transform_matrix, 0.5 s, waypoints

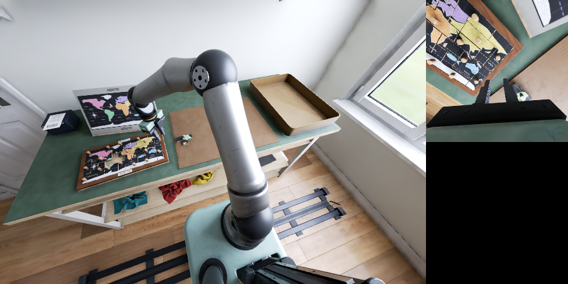R 510 247 80, -4 -6 -100, 78 -63 0, 28. Base. Camera 3 128 632, 57 -18 -80, -30 -95 0
matrix: 0.626 0.779 -0.043 0.510 0.777 -0.627 -0.056 0.247 -0.070 0.002 -0.998 0.080; gripper: 0.028
base: 0.000 0.000 0.000

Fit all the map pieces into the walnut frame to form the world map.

matrix: 0.095 0.996 0.001 0.514 0.995 -0.095 -0.016 0.154 -0.016 0.002 -1.000 0.072
